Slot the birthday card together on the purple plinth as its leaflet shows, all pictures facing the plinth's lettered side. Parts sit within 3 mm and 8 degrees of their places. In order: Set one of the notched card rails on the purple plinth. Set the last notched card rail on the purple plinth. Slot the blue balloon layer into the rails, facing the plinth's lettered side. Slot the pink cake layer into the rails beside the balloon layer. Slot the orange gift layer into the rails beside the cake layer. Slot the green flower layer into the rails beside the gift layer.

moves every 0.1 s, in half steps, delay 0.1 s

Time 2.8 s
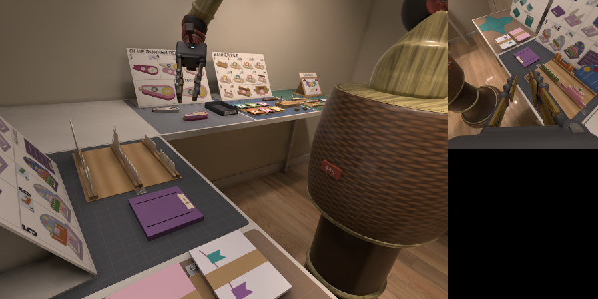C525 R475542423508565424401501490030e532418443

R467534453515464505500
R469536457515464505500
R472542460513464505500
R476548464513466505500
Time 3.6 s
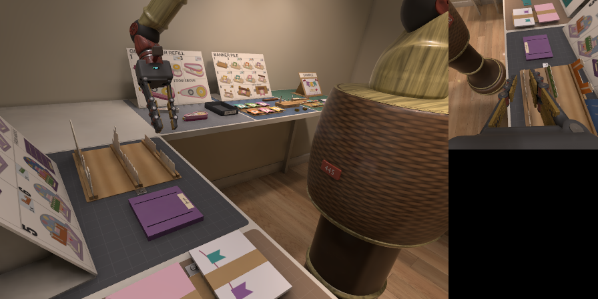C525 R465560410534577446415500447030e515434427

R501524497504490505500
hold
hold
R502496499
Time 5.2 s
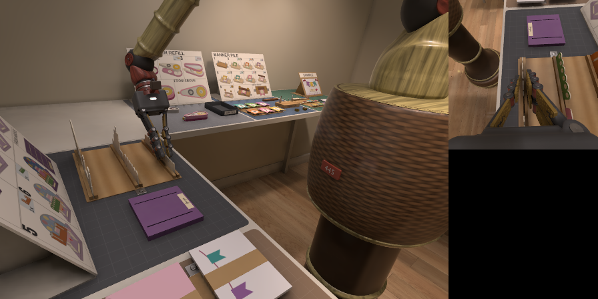C525 R464580410536579450418501442014e510449426

R502496499501500502486
hold
hold
hold
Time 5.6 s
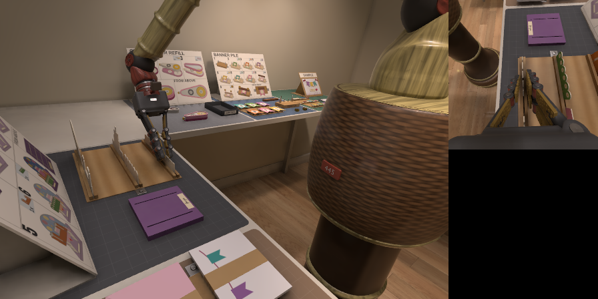C525 R464580410536579450418500442013e510449426

R504496498
hold
hold
hold
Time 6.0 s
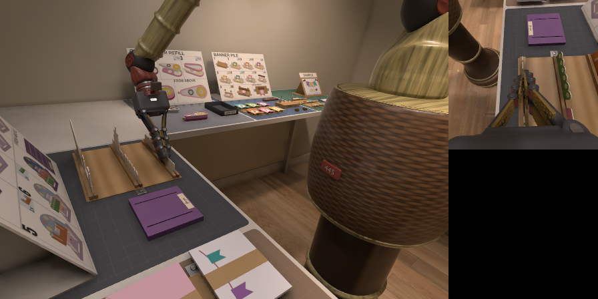C525 R464580410536579450418500442001e510449426

hold
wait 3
R504494498
R506492498
hold
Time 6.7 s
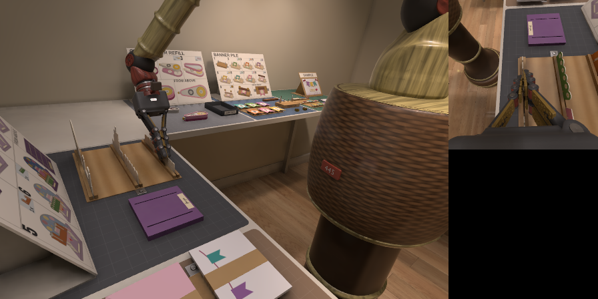C525 R464580410536579450418500442001e510448426

hold
hold
hold
R502478499
R504458498
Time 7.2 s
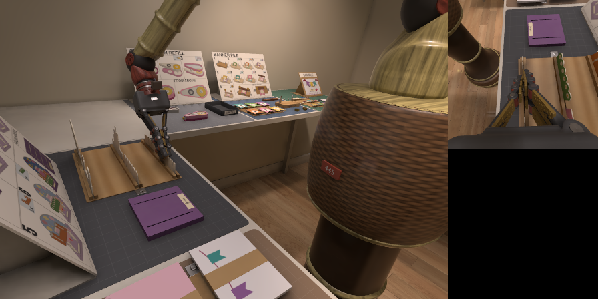C525 R464579410536579450418500442001e511447426

R505448491500506500500
R509454481500514500500
R513462469499524498500
R513468460501532497500
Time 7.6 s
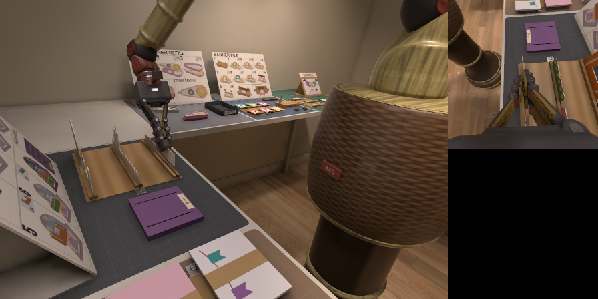C525 R465571407532579448415500447001e514438425

R517474454501536497500
R519480451501538497500
R519482451500540496500
R519486451500540496500
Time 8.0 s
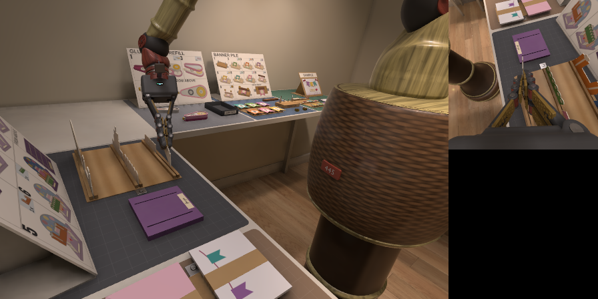C525 R468567398520579442405503470001e519428422

R519488451501538497500
R519490451499538498500
R518490449498540496500
R519492451498540496500
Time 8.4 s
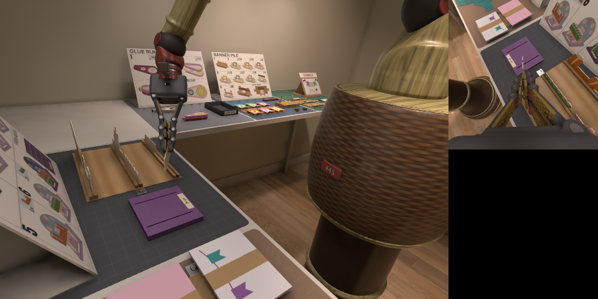C525 R471565388506579439400505497001e524421418

R519494451501540497500
R519494451499538498500
R519496451498538496500
R519498451498538496500
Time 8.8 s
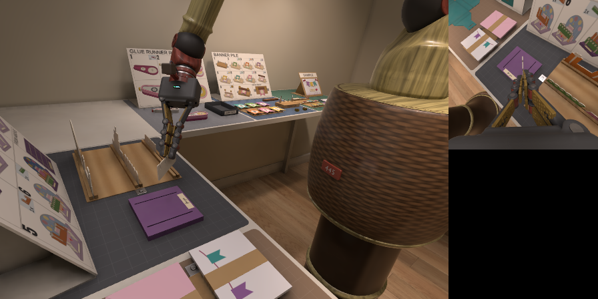C525 R474564378491579440403507525001e529416412

R519500451498540496500
R519500451499540498500
R519502453497540499500
R519504453497538499500
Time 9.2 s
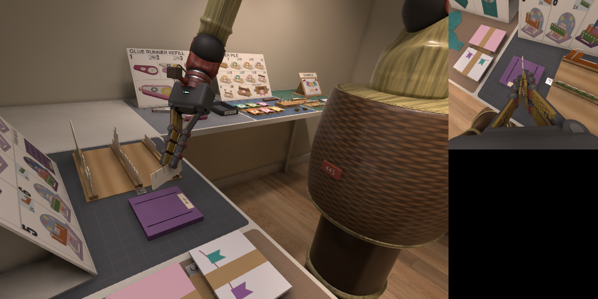C525 R478565369476579444414510550001e535413404

R519506453497538497500
R519508451497538497500
R517514454497538499500
R515520459497534499500
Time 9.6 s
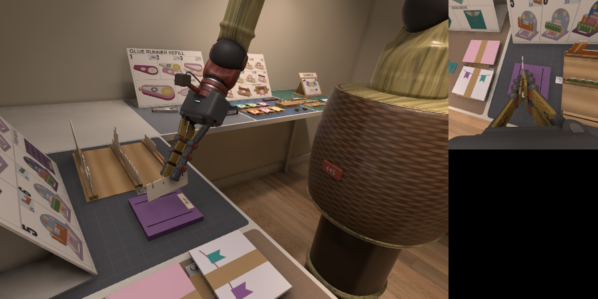C525 R481567359464579450430513571001e541414395

R514524470499526498500
R509526481499518498500
R505518491498510501500
hold
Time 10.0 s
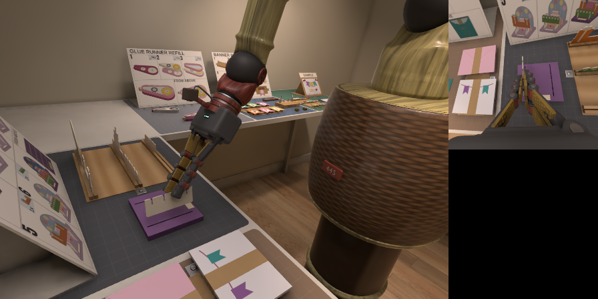C525 R483573353456579457444514581001e543418389

hold
hold
hold
hold
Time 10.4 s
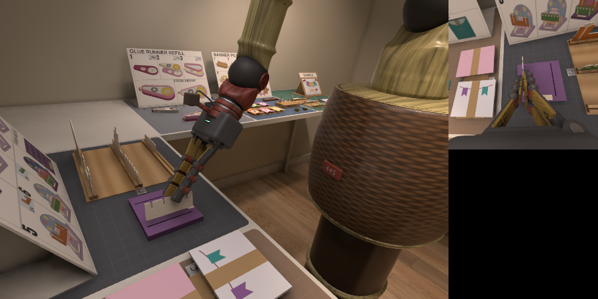C525 R483573353456578456444514581001e543419389

hold
R499496503
hold
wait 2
R504510505
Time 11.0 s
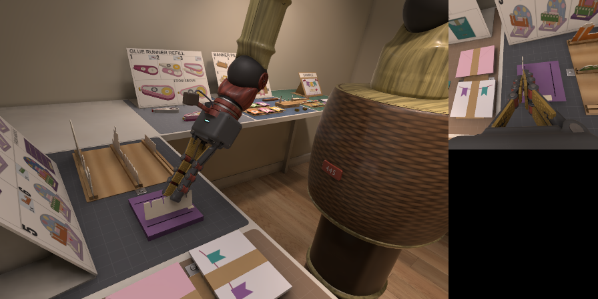C525 R483573353456578456444514581001e543419389

R504520509502498499500
R504522509
R502512504
R504508500
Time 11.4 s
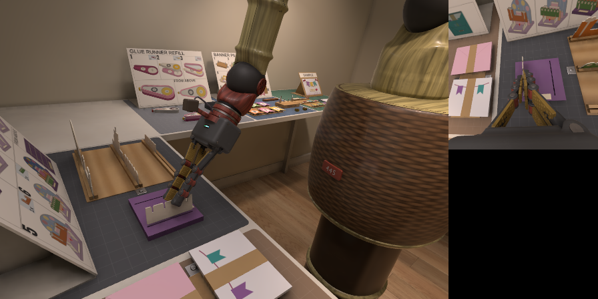C525 R483577355457579456443513581001e541422389

R504506500
hold
R500500504
hold
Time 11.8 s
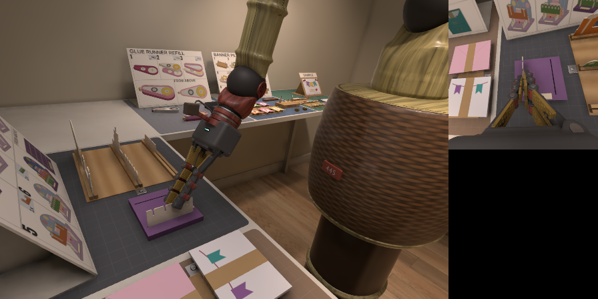C525 R483578355457579457443513581001e541423389

R500500504
R500500504
R498500505
R501500502507500506500
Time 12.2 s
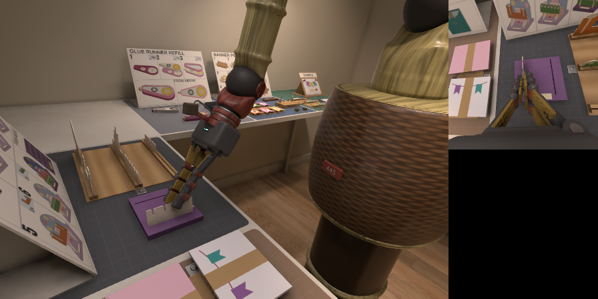C525 R483579355457579456443514581001e540423390

R503498497513500510500
R508498492515500511500
R510502492513500510500
R508506494509500507500
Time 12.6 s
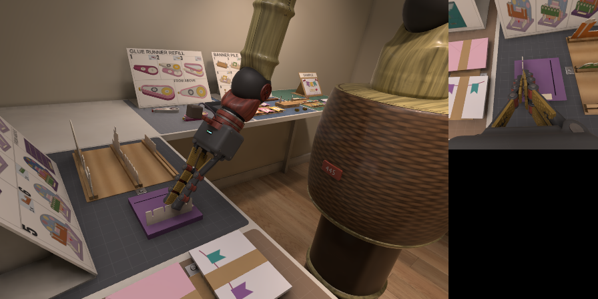C525 R484579354452580463442503582001e545424386

R506506498
R502502499503500501500
hold
hold
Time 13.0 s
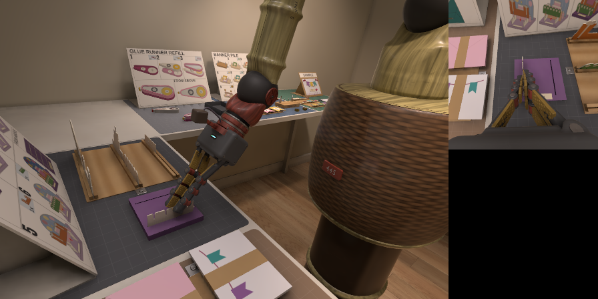C525 R484580353450579466442499582001e547425384

hold
R501500502
R501498502499500498510
hold
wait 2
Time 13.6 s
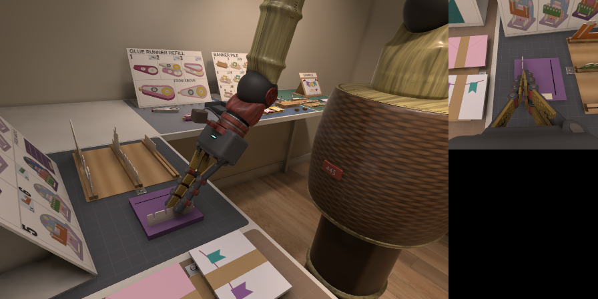C525 R484580354450580465442500582008e546425384

hold
hold
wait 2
R501480502
R501464502500500500514
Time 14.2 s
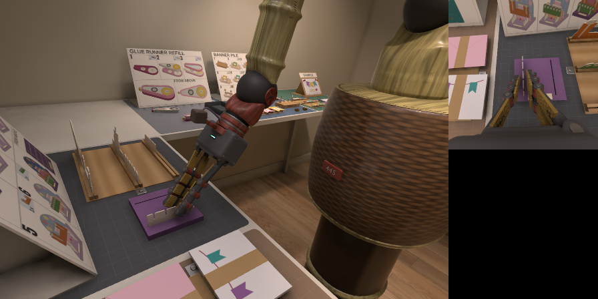C525 R484580354451580465442500582016e547424385

R500442500
R503438503500498500500
R495444513500492500500
R488462529500484500500
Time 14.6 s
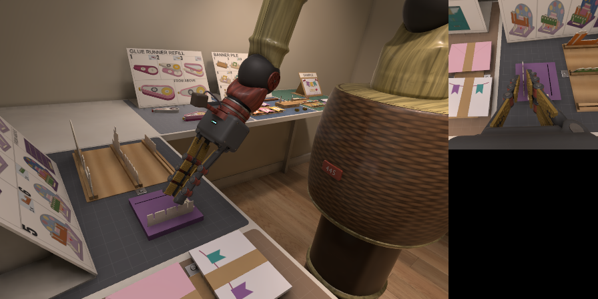C525 R484569354451580465442499581016e551414387

R476476547500476500500
R469482561500470500500
R466486569498464501500
R467488572500462500500
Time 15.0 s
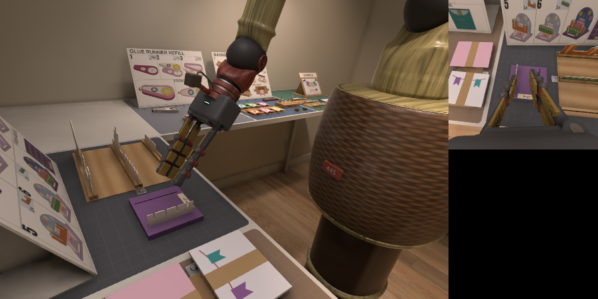C525 R479565363457580457429499570030e543412397

R470490573500460500500
R469490571500460500500
R470494573500460500500
R467494572500462500500
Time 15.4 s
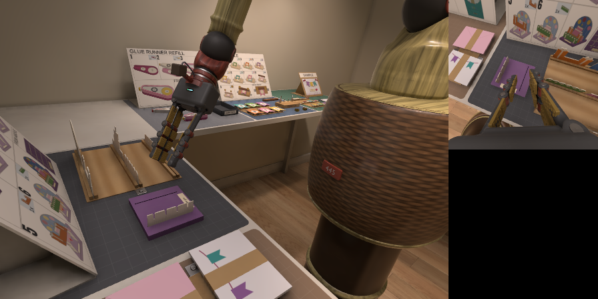C525 R472563378471579446412500548030e534413411

R469494571500462500500
R470496569500460500500
R470496569501460502500
R468498570502462499500
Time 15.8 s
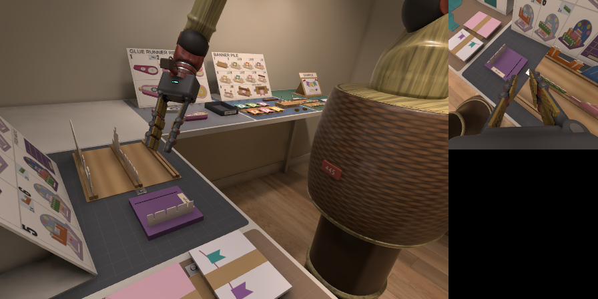C525 R465563392486579440403500523030e526419422

R469498571502462499500
R469500571500462500500
R470502569501462502500
R468502570501462502500
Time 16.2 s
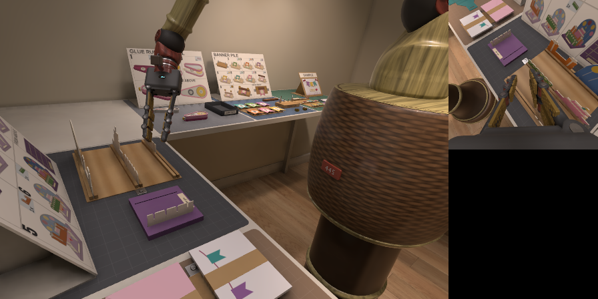C525 R458564407503579438400501496030e520429430

R468502570501460502500
R469506571500462500500
R469508571500462500500
R470512569500462500500
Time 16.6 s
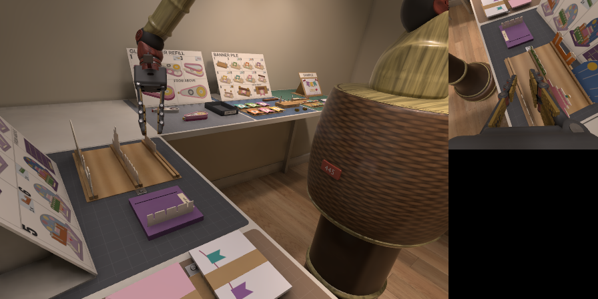C525 R452565422519579441405500470030e513444436

R471514566501464502500
R473520561501466502500
R481524547501474502500
R490528528500482500500
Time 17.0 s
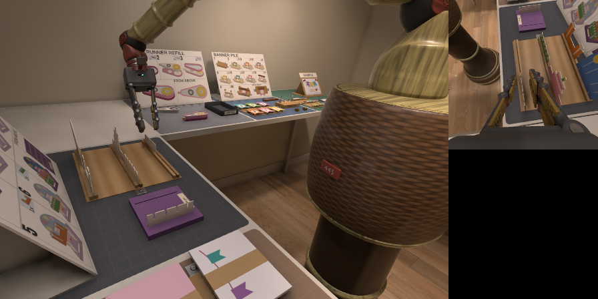C525 R445569435533579448415500447030e508464439

R498518512
hold
hold
hold
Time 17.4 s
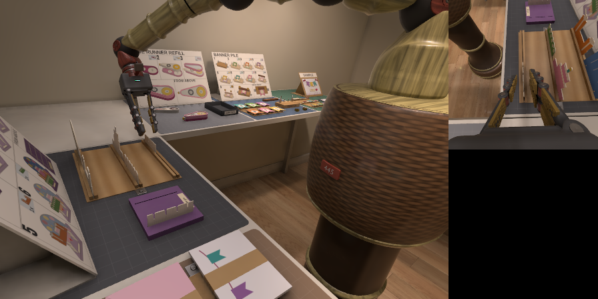C525 R444572438536578449418500442030e508470440

hold
hold
hold
hold
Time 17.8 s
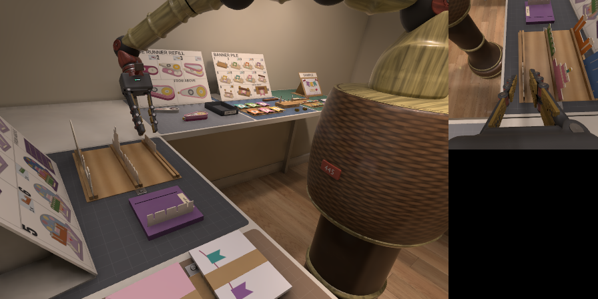C525 R444573438536578449418500443030e508470440

R505494496
hold
hold
R504496498
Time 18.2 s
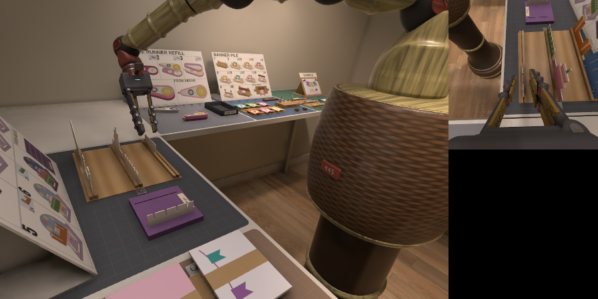C525 R444572438536579449418500443030e508469440

hold
R504506500501500502484
R504522500
R506534500501498502500
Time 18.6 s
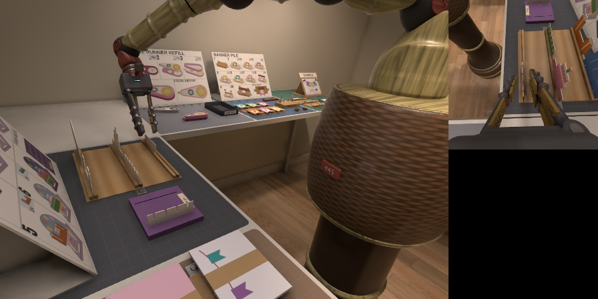C525 R444574438535579450418500443030e508471440

R506534500
R504522498
hold
hold
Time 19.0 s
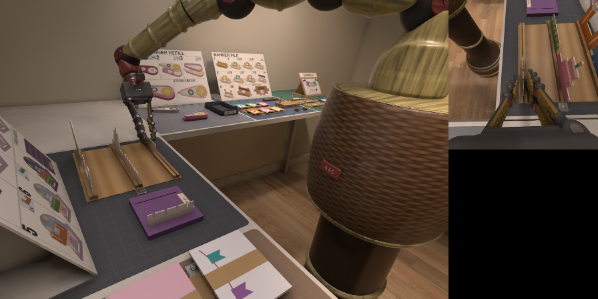C525 R444580438536579450419500442014e507476440

hold
R504496498501500502486
hold
hold
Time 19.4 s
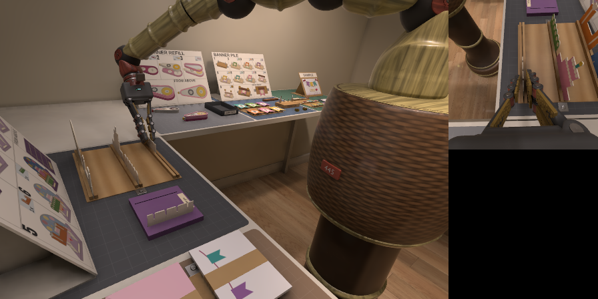C525 R444580438535579450419499442014e507475440

hold
hold
hold
hold
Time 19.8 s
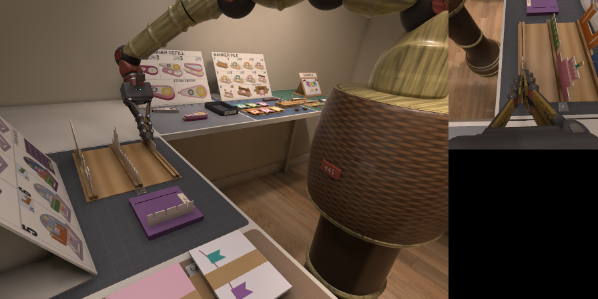C525 R444580438535579450419499442002e507475440

R504494498500500500500
hold
hold
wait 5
R506494498
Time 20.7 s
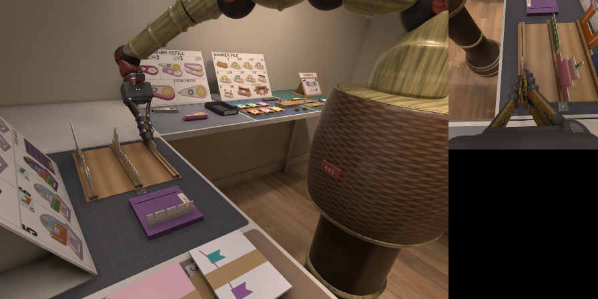C525 R444580438535579450419500442001e507475440

hold
hold
hold
R504478500
R506458498500502500500
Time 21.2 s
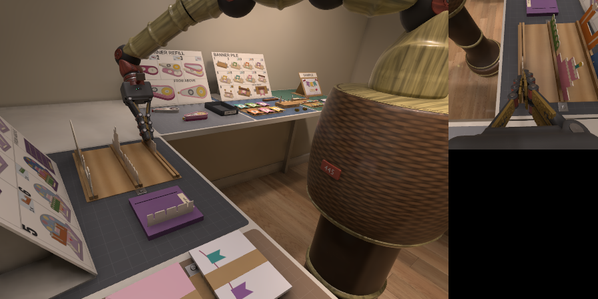C525 R444580438535579450419499442001e507474440

R507442491500506500500
R512442478502512499500
R519450464501522497500
R521456452501530497500
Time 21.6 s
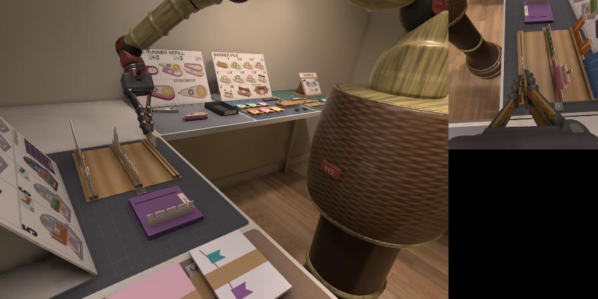C525 R445570436532580449415500447001e509458439

R525468446500536496500
R525474442501538497500
R527482441500540496500
R527484441501538497500
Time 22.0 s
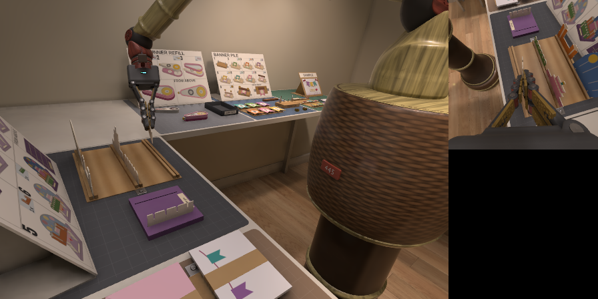C525 R450565425520579443405502469001e514442436

R525486442500538496500
R525488442498538496500
R525492442498540496500
R525496442499540498500
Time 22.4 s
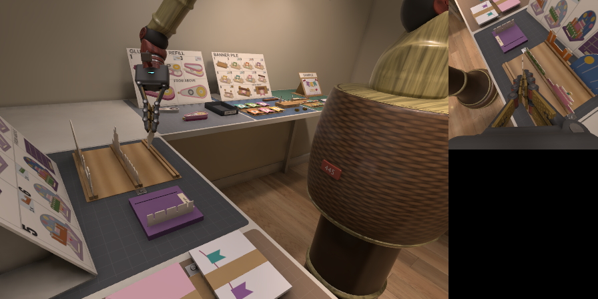C525 R455563413506579439400505496001e520430431

R527496441501538497500
R527496441498538496500
R525498442498538496500
R525502442498538496500
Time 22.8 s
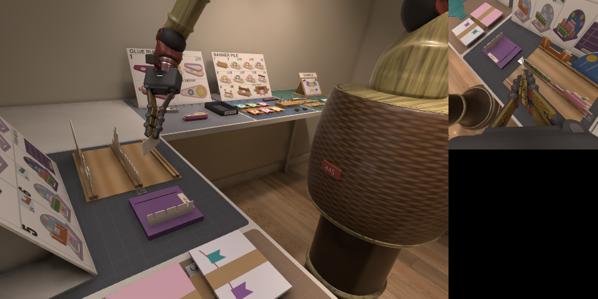C525 R459563401491579439403507523001e525422425

R525504442498538496500
R525504442498540496500
R525506442497540499500
R528508443497538499500
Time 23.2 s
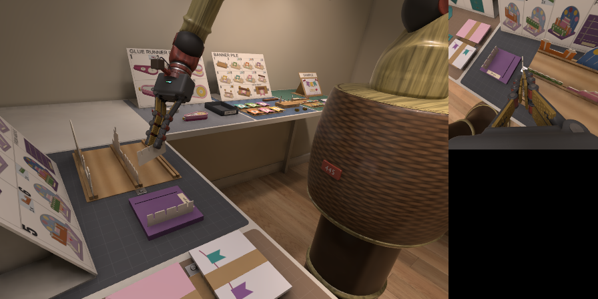C525 R464564389477579443413510549001e529417417

R528512443497538497500
R526514444497538497500
R524518444497538497500e511506448
R524524449497534499500
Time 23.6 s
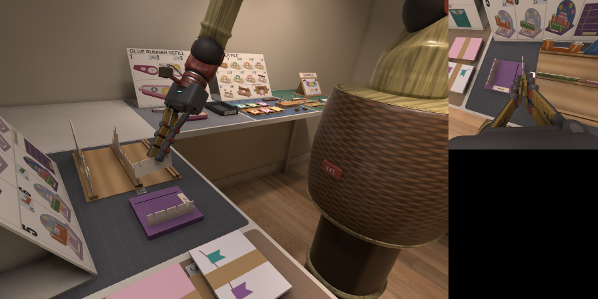C525 R469568378464579450429512570001e534416408

R519528462499526498500
R513528475498518501500
R506518489498510501500
hold
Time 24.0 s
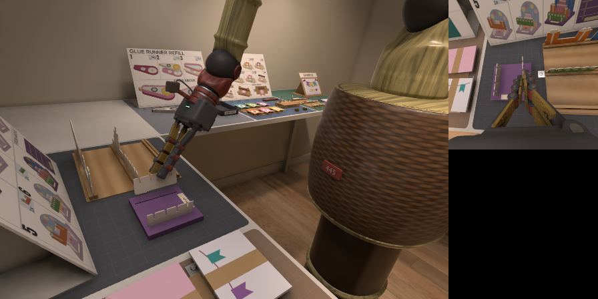C525 R472574371457579455442514580001e535420401

hold
hold
hold
hold
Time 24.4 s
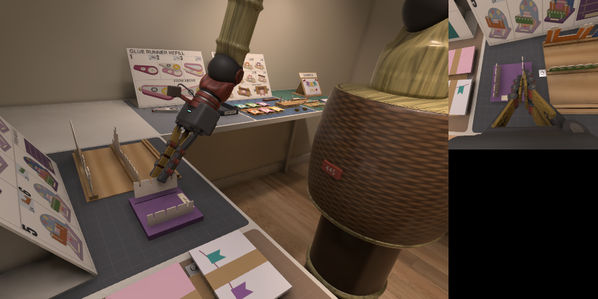C525 R472574371457578456442514581001e535420401

hold
R500496500
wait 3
R504506500502500499500
R504514500502502499500
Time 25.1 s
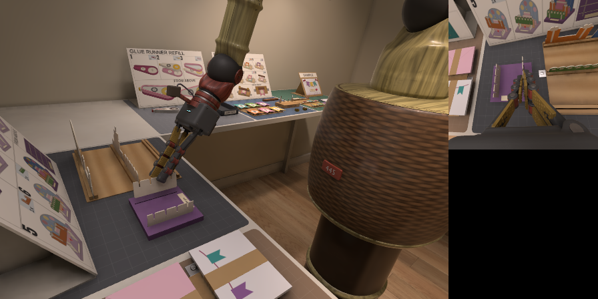C525 R472575371457579456442514581001e534421401

R504516498
R504512498
R504508498
R503506501
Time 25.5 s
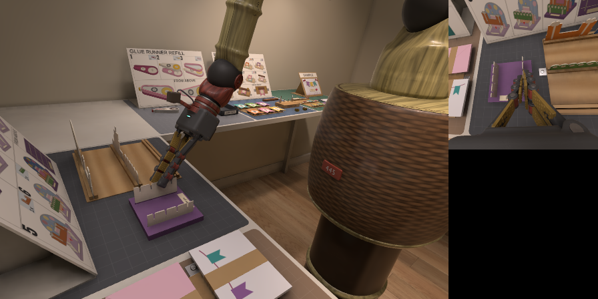C525 R472578371457579457443513581001e533423401

R501502502
R501502502
R499502503
R500502504503500501500
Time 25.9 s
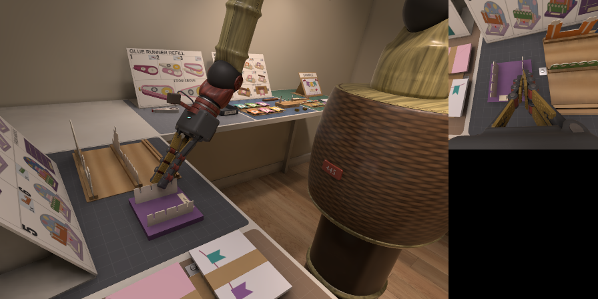C525 R472578371457579456443514581001e533424401

R498502505
R499502503
R504500500507500506500
R507498495513500510500
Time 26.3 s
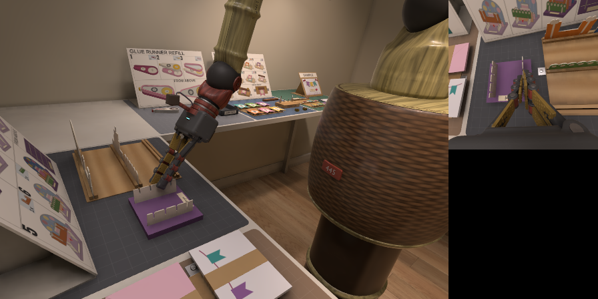C525 R471579372456579458443511581001e533424401

R510498492515500511500
R509502490513500510500
R508506492509500507500
R505506496
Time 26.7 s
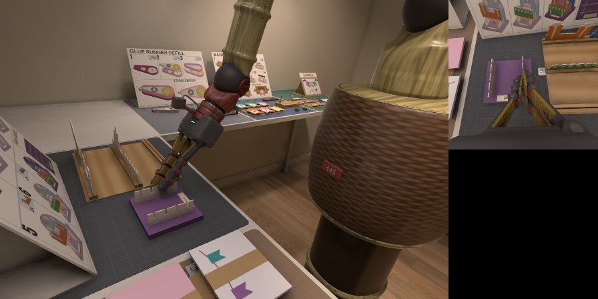C525 R473580370450580465443500582001e538425396

R502502499503500501500
hold
hold
R502500499
R502498499500500500510
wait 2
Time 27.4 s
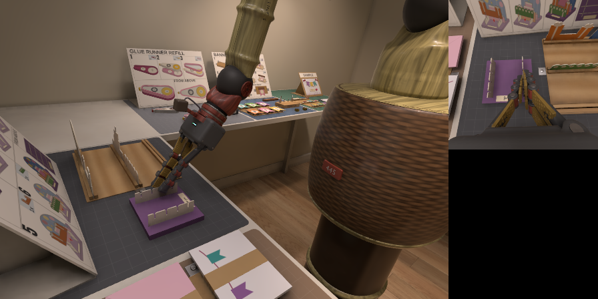C525 R473580370450579466443498582001e539425395

hold
hold
hold
hold
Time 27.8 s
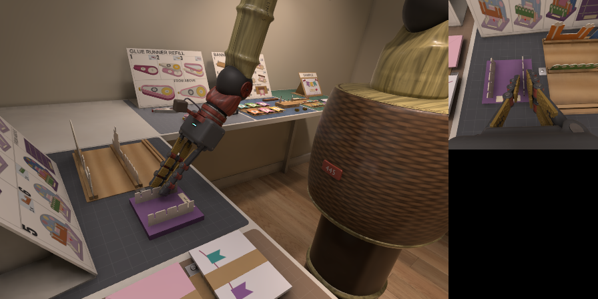C525 R473580370450580466443499582016e539425395

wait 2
R501482502
R503464501500500500514
R500442500
R502432499501496497500
